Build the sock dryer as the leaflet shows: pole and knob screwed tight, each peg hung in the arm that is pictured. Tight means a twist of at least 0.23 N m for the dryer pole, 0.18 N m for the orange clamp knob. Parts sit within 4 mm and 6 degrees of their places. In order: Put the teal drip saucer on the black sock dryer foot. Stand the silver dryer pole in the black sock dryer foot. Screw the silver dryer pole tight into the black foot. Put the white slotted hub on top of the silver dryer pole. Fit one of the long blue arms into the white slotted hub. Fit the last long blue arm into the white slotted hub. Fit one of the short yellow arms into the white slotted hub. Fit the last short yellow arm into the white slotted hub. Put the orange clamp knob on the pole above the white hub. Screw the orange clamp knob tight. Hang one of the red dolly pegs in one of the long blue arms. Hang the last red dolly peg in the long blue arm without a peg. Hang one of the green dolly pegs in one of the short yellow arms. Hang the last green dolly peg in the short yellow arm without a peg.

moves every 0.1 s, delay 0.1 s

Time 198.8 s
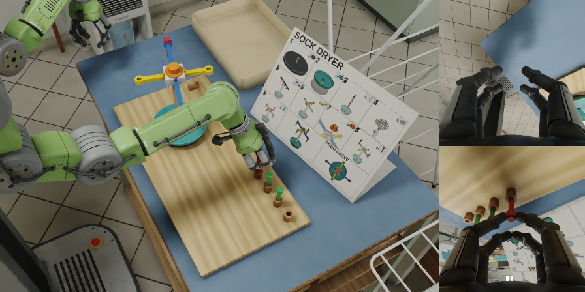C553 R529753429547588498504500600013t518485646i518514646m482507643r482493643e432696391 L401740534500600500599500487031t519524647i518476647m482476647r482524647e362698471

Ri500487495r500504499
hold
R499497499
R499486499
R499473499
R495462500
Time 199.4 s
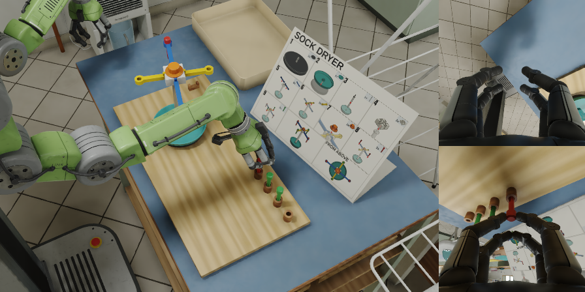C553 R529749429548588498504500600013t518485646i518514646m482506643r482494643e432695391 L401740534500600500599500487031t519524647i518476647m482476647r482524647e362698471

R488457501
R475453504
R463451507
R458449508e481486498
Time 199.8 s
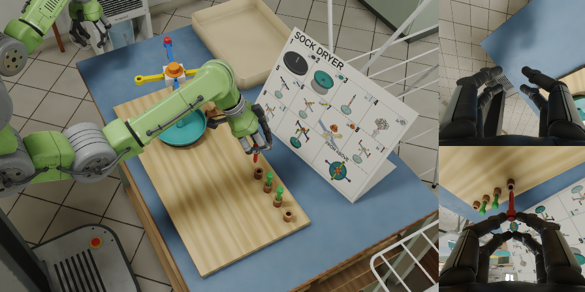C553 R524734430548588499504499600013t518485646i518514646m482506643r482494643e429693390 L401740534500600500599500487031t519524647i518476647m482476647r482524647e362698471

R457448508499501501500
R457448508
R457449509
R455452510
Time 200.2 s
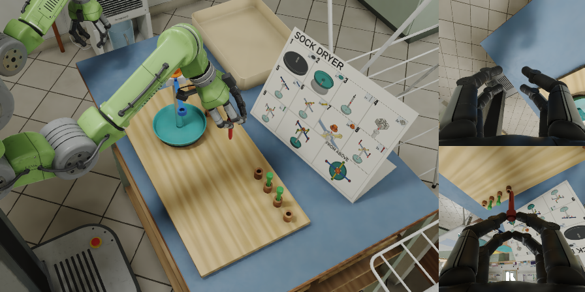C553 R506712433548588498504500600013t518485646i518514646m482506643r482494643e421687389 L401740534500600500599500487031t519524647i518476647m482476647r482524647e362698471

R453456511500501501500
R454464510e489487503
R457473509e492493505
R469489507e494499503
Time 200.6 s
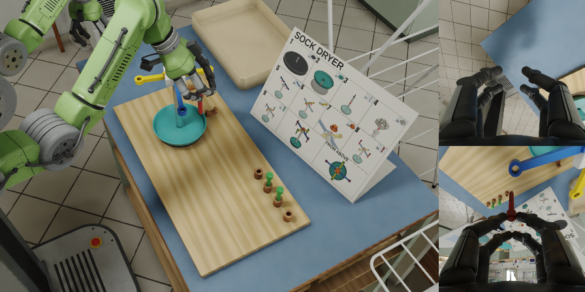C553 R488694438548588498505499600013t518485646i518514646m482506643r482494643e415680389 L401740534500600500599500487031t519524647i518476647m482476647r482524647e362698471

R482502504e495501500
R492505501e498501499
Re500500500
hold
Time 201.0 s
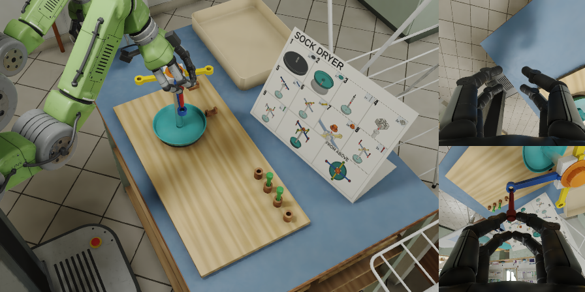C553 R479692440548588498505500600013t518485646i518514646m482506643r482494643e413681389 L401740534500600500599500487031t519524647i518476647m482476647r482524647e362698471

hold
hold
hold
R499502498
R499505498500500499500
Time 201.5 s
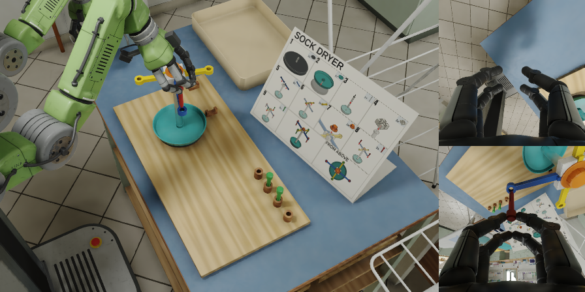C553 R478692440547588498505500600013t518485646i518514646m482506643r482494643e413681389 L401740534500600500599500487031t519524647i518476647m482476647r482524647e362698471

R499507498
R499508498
R500511498
R500516499
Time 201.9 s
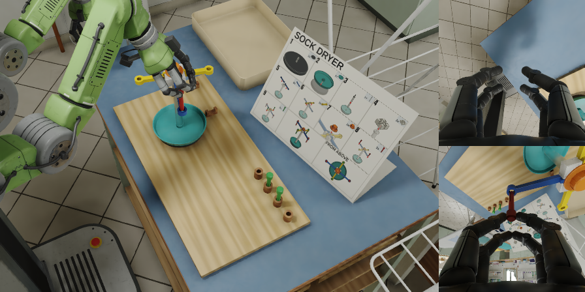C553 R478696440548588498505500600013t518485646i518514646m482506643r482494643e412684388 L401740534500600500599500487031t519524647i518476647m482476647r482524647e362698471

R500518499
R499518500
R499518499
R499518499501500499500
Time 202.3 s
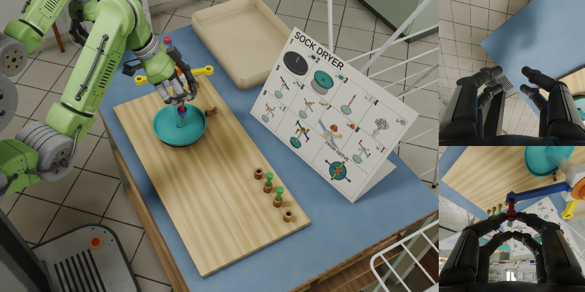C553 R479703440548588497505500600013t518485646i518514646m482506643r482494643e411688388 L401740534500600500599500487031t519524647i518476647m482476647r482524647e362698471

R499517499
R499515499
R499509499
hold
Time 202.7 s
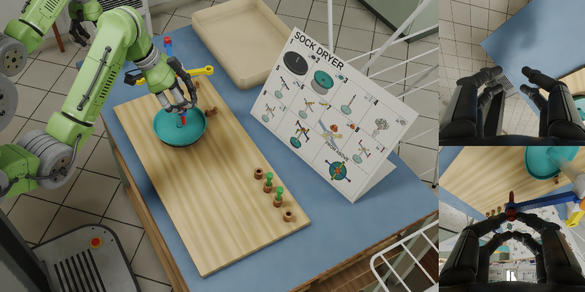C553 R479710440549587498505499600013t518485646i518514646m482506643r482494643e410693386 L401740534500600500599500487031t519524647i518476647m482476647r482524647e362698471

hold
Rt500508497i500491497m500497499r500503499
R500500499500501500500t500503499i500497499m500499500r500501500
Rt500499500i500501500m500501500r500499500
R500499499500500500500t500499500i500501500m500501500r500499500
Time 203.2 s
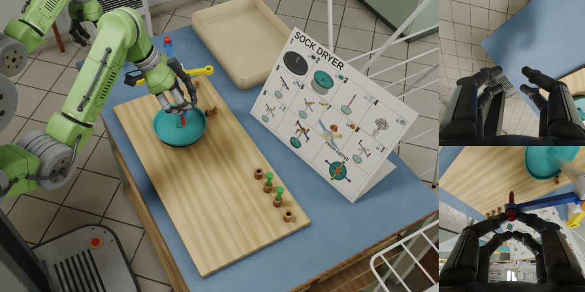C553 R479710440549587498506499600014t518484647i518514646m482507643r482493644e410693386 L401740534500600500599500487031t519524647i518476647m482476647r482524647e362698471

R500489499t500498500i500502500m500502500r500498500
R500479498t500498500i500503500m500503500r500497500
R505479496t500495500i500506500m500507501r500492501
R511488492500501500500t500496500m500509502r500490502
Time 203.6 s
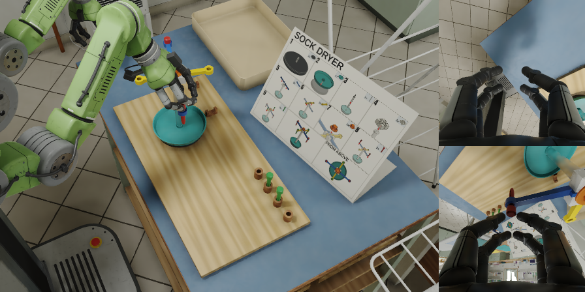C553 R479705440549587498506499600019t518482647i518517646m482509643r482491644e411691387 L401740534500600500599500487031t519524647i518476647m482476647r482524647e362698471

R523505486500503501500t500498500m500509502r500491502
R535520481500504501500m500507502r500493502
R543531476500505500500
R545536474500505500500m500503501
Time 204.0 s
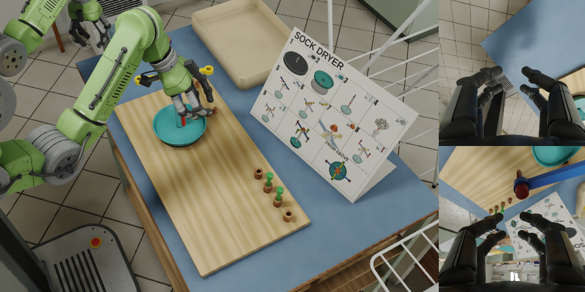C553 R493711433547588495511500599027t518479647i518521646m482520646r482480646e416693388 L401740534500600500599500487031t519524647i518476647m482476647r482524647e362698471

R545537473500505500500
R546536472500505500500r500499500
R547533472500506499500
R547531472500506499500
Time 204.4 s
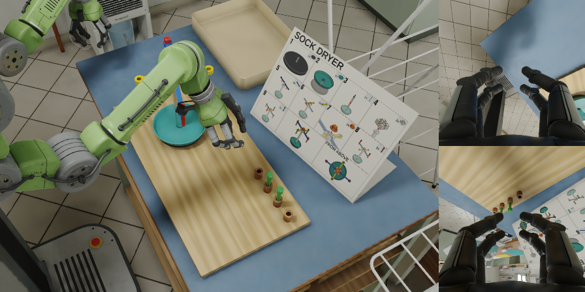C553 R510724423545589491517501598027t518479647i518521646m482521646r482479646e421697387 L401740534500600500599500487031t519524647i518476647m482476647r482524647e362698471

R549529472500506499500e525499500
R550529472501506499500
R547528474501505499500
R540529477500504499500
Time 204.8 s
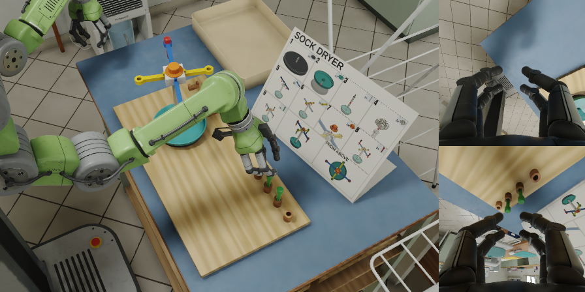C553 R530737412544589487526501597027t518479647i518521646m482521646r482479646e432697388 L401740534500600500599500487031t519524647i518476647m482476647r482524647e362698471

R527526485500503499500
R514521492
R505511497
R500503499
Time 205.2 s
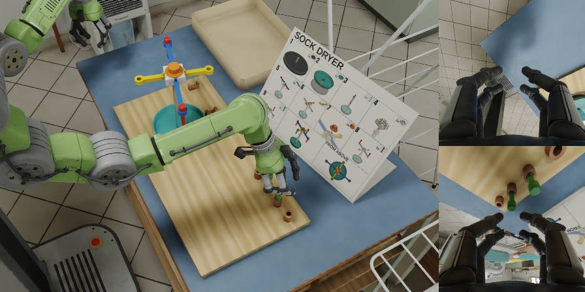C553 R541747406544589485530501596027t518479647i518521646m482521646r482479646e441696388 L401740534500600500599500487031t519524647i518476647m482476647r482524647e362698471

hold
hold
hold
hold
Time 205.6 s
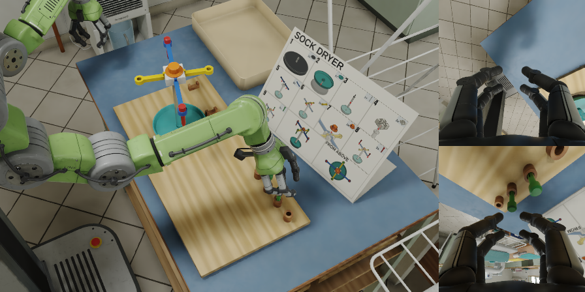C553 R540748406544588486529501596027t518479647i518521646m482521646r482479646e440697387 L401740534500600500599500487031t519524647i518476647m482476647r482524647e362698471

R499505500501501499500
R499510500
R498513499501501499500
R499511499
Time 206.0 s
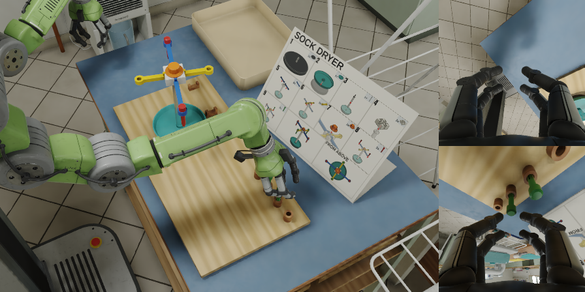C553 R541750406545588486530500595027t518479647i518521646m482521646r482479646e440697387 L401740534500600500599500487031t519524647i518476647m482476647r482524647e362698471

R499507499
hold
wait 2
Rt500505500i500496500m500495500r500504500
hold
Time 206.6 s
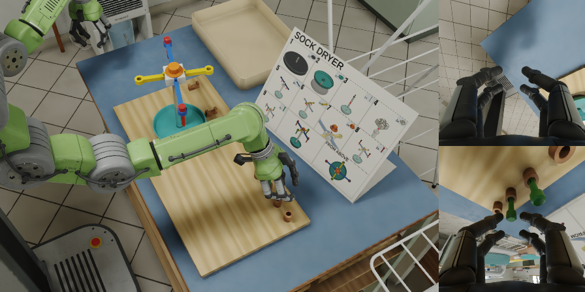C553 R540753406545588486531499595027t518479647i518521646m482521646r482479646e440698387 L401740534500600500599500487031t519524647i518476647m482476647r482524647e362698471

Rt500505500i500496500m500495500r500504500
Rt500505500i500496500m500495500r500505500
Rt500504500i500496500m500495500
Rt500501500i500499500r500505500
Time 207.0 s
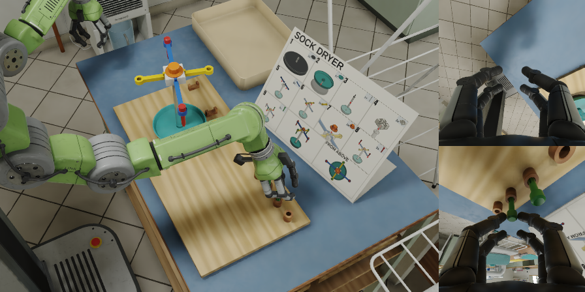C553 R540753406545588486531499595017t518485647i518517646m482516647r482483646e440698387 L401740534500600500599500487031t519524647i518476647m482476647r482524647e362698471

Rt500503499i500496499m500497499r500503499
Rt500507497i500491497m500493497r500507497
Rt500510496i500486495m500489495r500510495
hold
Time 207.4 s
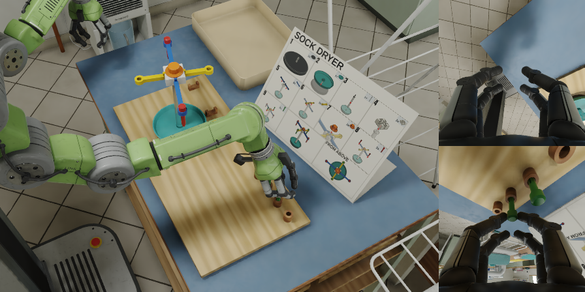C553 R540753406545588486531499595014t518486647i518516647m482509645r482490645e440698387 L401740534500600500599500487031t519524647i518476647m482476647r482524647e362698471

Rt500510496i500485494m500493497r500507497
R499492499m500495498r500505498
R499480500i500486494
R497467501500499500500i500487495
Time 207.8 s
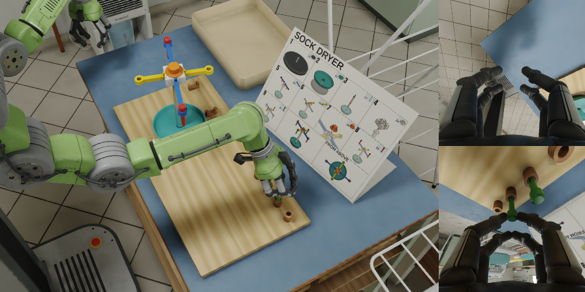C553 R540751406545588486531499595013t518487646i518515646m482505643r482493643e440698387 L401740534500600500599500487031t519524647i518476647m482476647r482524647e362698471

R494459502500498500500
R485456507500495501500
R472453515500490502500
R462454521500486503500
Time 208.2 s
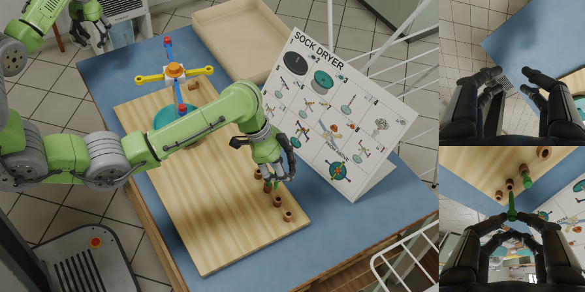C553 R536734409546588489525499597013t518487646i518515646m482505643r482493643e438696387 L401740534500600500599500487031t519524647i518476647m482476647r482524647e362698471

R457457526500484503500
R458459529500483503500
R460459532500483503500
R462459534501482503500
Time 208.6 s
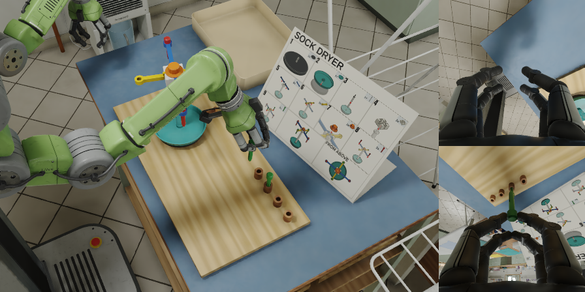C553 R519717420545589500503499600013t518487646i518515646m482505643r482493643e430694387 L401740534500600500599500487031t519524647i518476647m482476647r482524647e362698471

R462460536501482503500
R461462537501482502500e491481507
R459466538501483501500
R455471537501483500500
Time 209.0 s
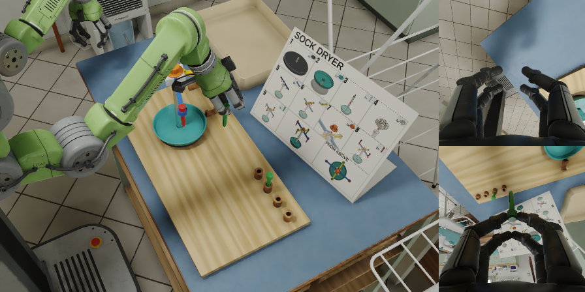C553 R504701435541590511478498597013t518487646i518515646m482505643r482493643e426688390 L401740534500600500599500487031t519524647i518476647m482476647r482524647e362698471

R450476535501483500500
R447480534501484500500
R444485533501485499500
R443489531500486499500
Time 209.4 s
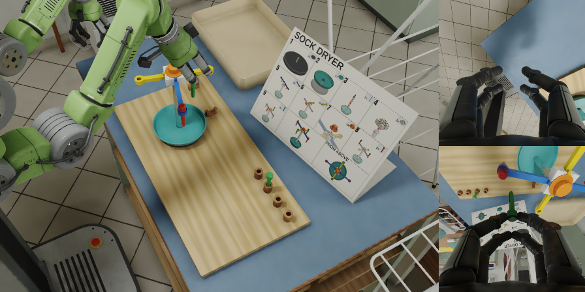C553 R483691451539590521456497590013t518487646i518515646m482505643r482493643e420683392 L401740534500600500599500487031t519524647i518476647m482476647r482524647e362698471

R442493530500486499500
R443497528500486499500
R445501526500487498500
R454507521500490499500
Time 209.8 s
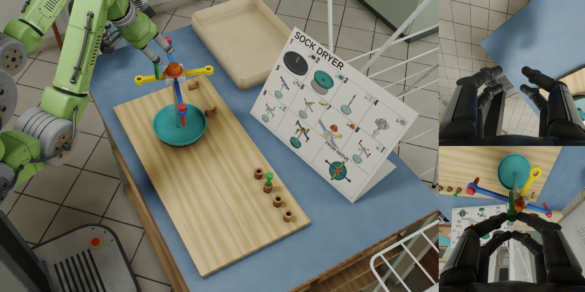C553 R460689463537589528440499580013t518487646i518515646m482505643r482493643e412683393 L401740534500600500599500487031t519524647i518476647m482476647r482524647e362698471

R470512513500493499500
R484511506e495505496
hold
R498501499
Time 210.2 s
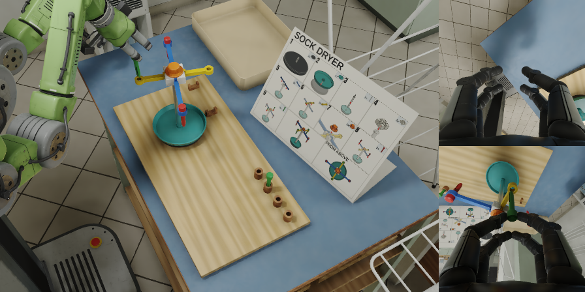C553 R449693469536588531433501575013t518487646i518515646m482505643r482493643e407685392 L401740534500600500599500487031t519524647i518476647m482476647r482524647e362698471

hold
hold
R500502498502499501500
R500505498504500502500
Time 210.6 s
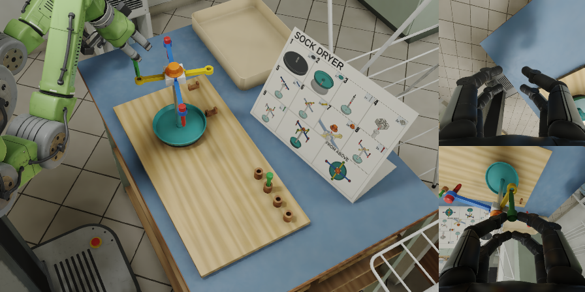C553 R449693469535588532433500574013t518487646i518515646m482505643r482493643e407685392 L401740534500600500599500487031t519524647i518476647m482476647r482524647e362698471

R500511499
R500515499
R500518499
R500519498
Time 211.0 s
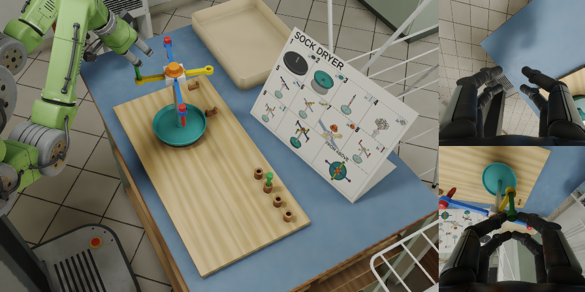C553 R449698469534588534433497574013t518487646i518515646m482505643r482493643e407689390 L401740534500600500599500487031t519524647i518476647m482476647r482524647e362698471

R499519498
R499519499
R499519499
R500516498
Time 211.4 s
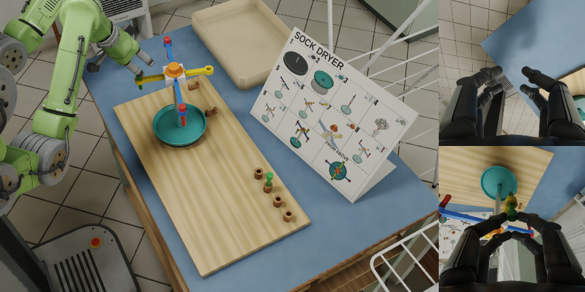C553 R449706469534588534433497574013t518487646i518515646m482505643r482493643e406694388 L401740534500600500599500487031t519524647i518476647m482476647r482524647e362698471

R499510498
hold
hold
hold
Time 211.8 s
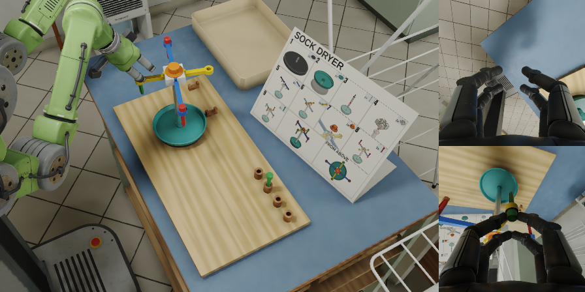C553 R449710469534588534433497574013t518487646i518515646m482505643r482493643e406696386 L401740534500600500599500487031t519524647i518476647m482476647r482524647e362698471

hold
Rt500507498i500490497m500497499r500503499
Rt500502499i500497499m500499500r500501500
Rt500499500i500501500m500501500r500499500
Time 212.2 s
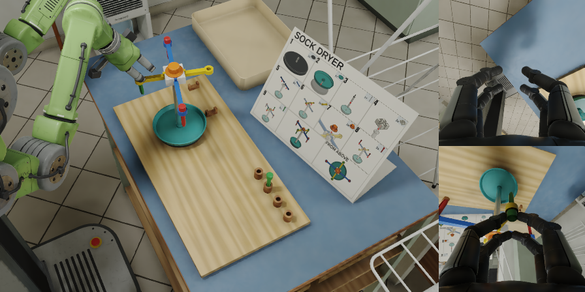C553 R449710469534588534433497574013t518486647i518516646m482506644r482493643e406696386 L401740534500600500599500487031t519524647i518476647m482476647r482524647e362698471

R500497499i500501500m500501500r500499500
R500488499t500498500i500502500m500502500r500498500
R501478498t500498500i500502500m500503500r500497500
R507477495500501501500t500494500i500505500m500508501r500493501
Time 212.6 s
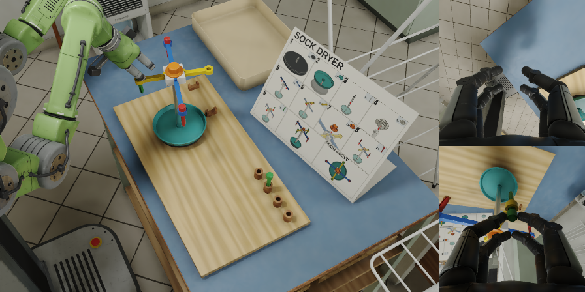C553 R449707469534588534433497574018t518484647i518518647m482507644r482491644e406695387 L401740534500600500599500487031t519524647i518476647m482476647r482524647e362698471

R517483491499502502500m500511502r500491502
R534492484499504504500i500502500m500510502r500491502
R548500478499507506500m500507502
R556507474498508507500m500504501r500496501
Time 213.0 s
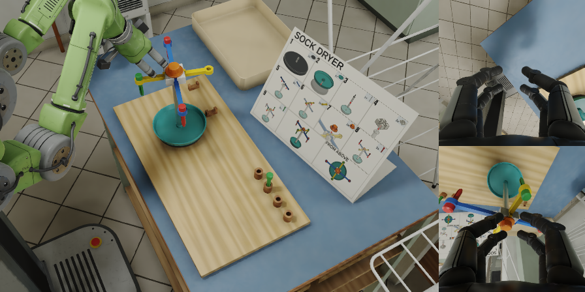C553 R459701465532589532437495577027t518479647i518522647m482518646r482482645e409691389 L401740534500600500599500487031t519524647i518476647m482476647r482524647e362698471

R557512472497509508500
R556516470496510508500m500502500r500498501
R554519470495510508500
R552523470494510509500
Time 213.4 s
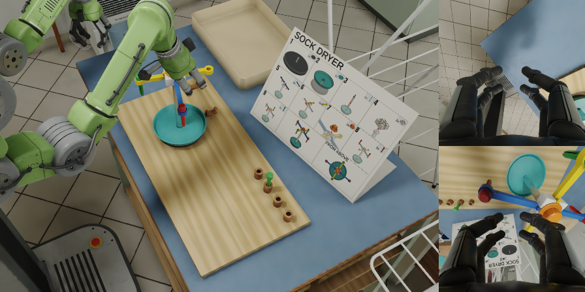C553 R483707453524594524448491585027t518479647i518521647m482521646r482479646e419689392 L401740534500600500599500487031t519524647i518476647m482476647r482524647e362698471

R550526469493511510500
R548530468493512510500
R547532467492513510500e535489504
R545534468493514509500
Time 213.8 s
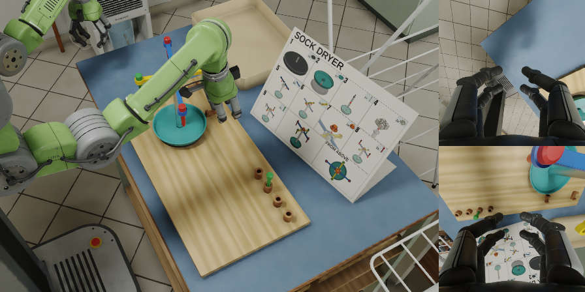C553 R503719440511599512463493593027t518479647i518521647m482522646r482479647e433686394 L401740534500600500599500487031t519524647i518476647m482476647r482524647e362698471

R544534468493515507500
R544534469495516505500
R545534470496517503500
R542535473497516501500
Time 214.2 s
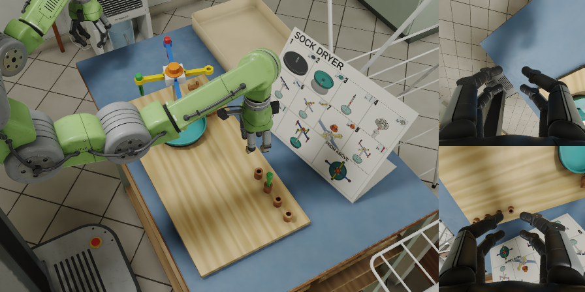C553 R525736425500600502488498599027t518479647i518521647m482522646r482479647e453681394 L401740534500600500599500487031t519524647i518476647m482476647r482524647e362698471

R535534477498514500500
R523529485500510499500
R512522492500506498500
R504513497
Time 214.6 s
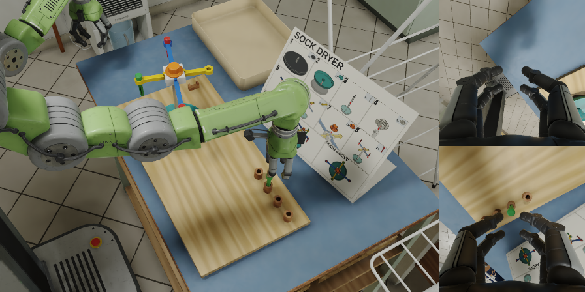C553 R535747418499600500503500600027t518479647i518521647m482522646r482479647e462678393 L401740534500600500599500487031t519524647i518476647m482476647r482524647e362698471

hold
hold
hold
hold
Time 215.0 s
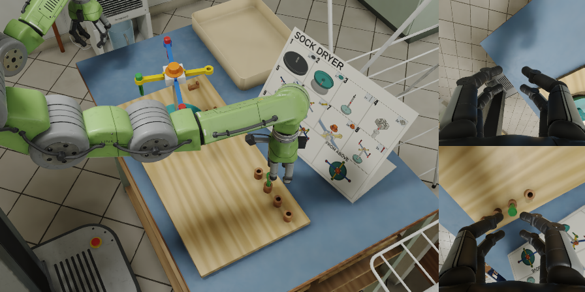C553 R536749418500600500504500600027t518479647i518521647m482522646r482479647e463679393 L401740534500600500599500487031t519524647i518476647m482476647r482524647e362698471

hold
R499505501
R498511501500501501500
R498513500
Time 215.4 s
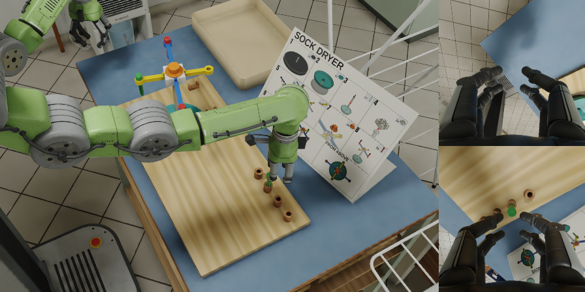C553 R536751418500600500504500600027t518479647i518521647m482522646r482479647e463679393 L401740534500600500599500487031t519524647i518476647m482476647r482524647e362698471

R498511499
R498506500
hold
R499499499
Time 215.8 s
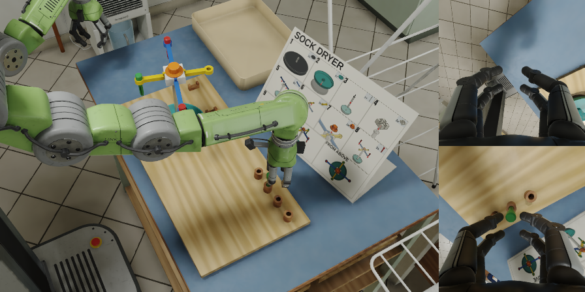C553 R536755418499600500505500600027t518479647i518521647m482522646r482479647e464679394 L401740534500600500599500487031t519524647i518476647m482476647r482524647e362698471

hold
Rt500504500i500497500m500498500r500503500
Rt500506500i500495500m500492500r500505500
Rt500506500i500495500m500495500r500505500
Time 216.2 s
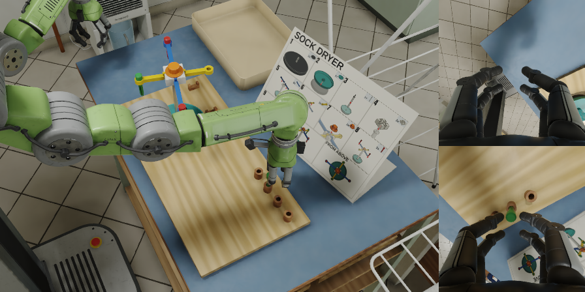C553 R536755418499600500505500600023t518481647i518520647m482521646r482480647e464679394 L401740534500600500599500487031t519524647i518476647m482476647r482524647e362698471

Rt500506500i500495500m500495500r500505500
Ri500495500m500495500r500505500
Rt500503499i500496499m500496499r500504499
Rt500506497i500490496m500493497r500507497
